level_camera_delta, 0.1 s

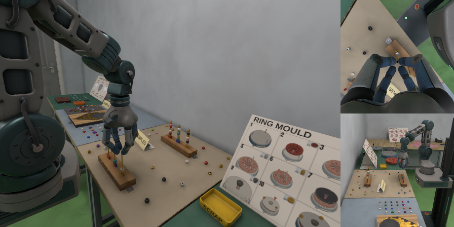R -151 305 510, 0 100 0, -69 0 73, 15, tips 0 -17 157, 17 0 157, 0 17 157, -17 0 158. Base. Camera 442, 2 31 95, 100 -7 0

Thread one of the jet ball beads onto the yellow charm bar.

R500499500500500500501t500500500i500500500m500500500r500500500 B500500500
